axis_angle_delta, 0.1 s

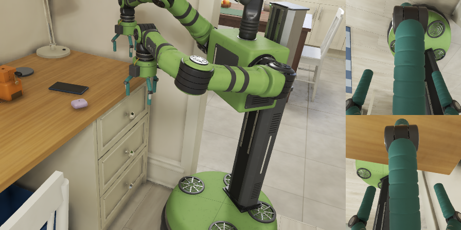R 360 -446 872, 0 0 -100, 0 -100 0, 102. L 410 -51 842, 0 0 -100, 0 -100 0, 102. Camera 746 907 1347, -38 -79 -49, -92 39 8

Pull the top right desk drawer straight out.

right position: 0.3 0.4 -0.1; rotation: 0.03 0.02 1.00 0.5; gripper: 10.2
left position: -0.1 -0.3 -0.5; rotation: -0.79 -0.53 -0.31 0.8
